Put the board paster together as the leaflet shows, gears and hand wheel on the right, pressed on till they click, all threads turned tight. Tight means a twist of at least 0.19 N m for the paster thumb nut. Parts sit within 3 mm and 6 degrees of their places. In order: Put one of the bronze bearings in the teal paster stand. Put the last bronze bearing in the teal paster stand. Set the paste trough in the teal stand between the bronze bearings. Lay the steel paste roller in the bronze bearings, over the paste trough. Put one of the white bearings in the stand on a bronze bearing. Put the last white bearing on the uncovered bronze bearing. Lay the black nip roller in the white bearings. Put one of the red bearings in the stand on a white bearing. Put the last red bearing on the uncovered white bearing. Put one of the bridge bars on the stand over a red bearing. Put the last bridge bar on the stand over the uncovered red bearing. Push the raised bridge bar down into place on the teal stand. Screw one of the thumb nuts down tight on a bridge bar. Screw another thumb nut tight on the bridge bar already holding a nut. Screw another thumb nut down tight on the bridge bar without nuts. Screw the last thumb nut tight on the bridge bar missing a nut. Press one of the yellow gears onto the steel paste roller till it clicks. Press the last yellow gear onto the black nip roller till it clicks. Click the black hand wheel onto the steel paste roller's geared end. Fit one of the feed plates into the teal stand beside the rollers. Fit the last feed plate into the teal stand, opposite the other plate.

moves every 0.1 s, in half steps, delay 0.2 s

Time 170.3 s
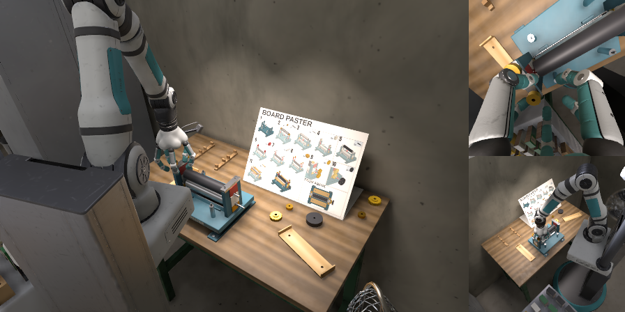C534 R437664485500600500446500416058t500463647i535488646m522530647r478530646l456489649e432519426

R521498474l510499498
R514500469l513502497
R504500468l514506497
R493500471l512509497
R484500480l507511498
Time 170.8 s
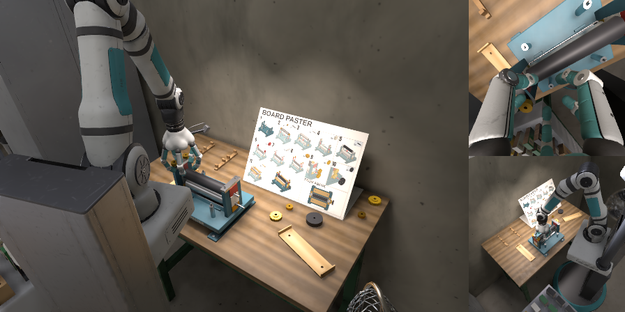C534 R442664481500600500445500416058t500463647i535488646m522530647r478530646l462479647e433518423

R477500489l502510499
R476500501l497508500
R475500509l493504502
R480502518l489502503
R487502525l487499504
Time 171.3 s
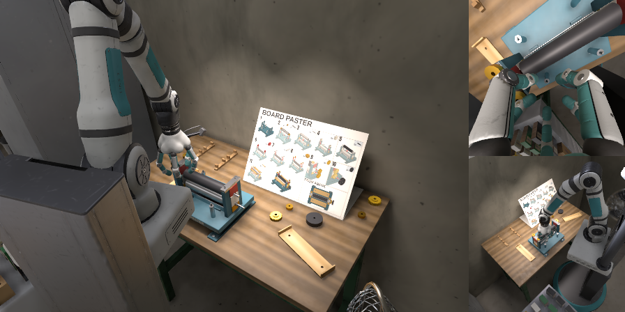C534 R439664479500600500445500416058t500463647i535488646m522530647r478530646l477490643e432517421

R494500519l485495505
Rl486491505
Rl489491504
Rl493491502
Rl497492501
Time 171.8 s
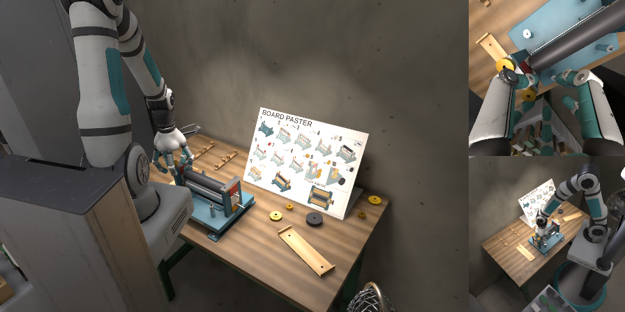C534 R435664482500600500446500416058t500463647i535488646m522530647r478530646l464496646e431518424

R502500500l501495500
R505500507l503497500
R509498513l505499500
R515498510l506499499
R522500503l507500499
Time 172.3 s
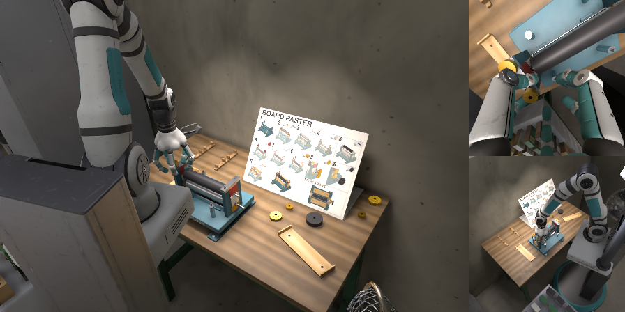C534 R436664484500600500446500416058t500463647i535488646m522530647r478530646l457487648e431518425

R525498493l507501499
R524498483l508502498
R521500474l510504498
R514500469l510506497
R503498470l509507497
